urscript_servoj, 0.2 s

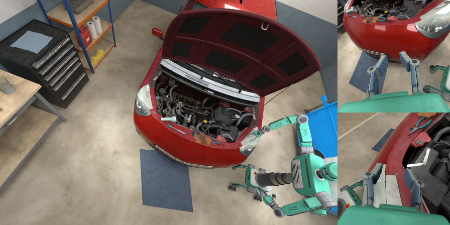R joints 133 39 23 107 14 -8 112, 590 -245 165, 50 57 -66, 60 -77 -21, 53. L joints 143 -4 -29 123 99 -74 31, 505 286 226, 54 -68 -49, -78 -62 1, 30. Torso joints 241. Base. Camera 1617 649 1633, -1 -49 -87, -93 -32 19
servoj([2.3273, 0.6865, 0.3947, 1.8741, 0.2503, -0.1431, 1.9613]) # right
rq_move(140) # right
servoj([2.4873, -0.0629, -0.5024, 2.1388, 1.7307, -1.2984, 0.5350]) # left
rq_move(189) # left
set_torso([0.241])
set_base([0.000, 0.000, 0.0000])

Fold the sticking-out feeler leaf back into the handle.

servoj([2.2754, 0.5246, 0.3297, 1.7185, 0.2933, -0.1484, 2.0345]) # right
rq_move(164) # right
servoj([2.4916, -0.1554, -0.4144, 2.1282, 1.8011, -1.2414, 0.5869]) # left
rq_move(219) # left
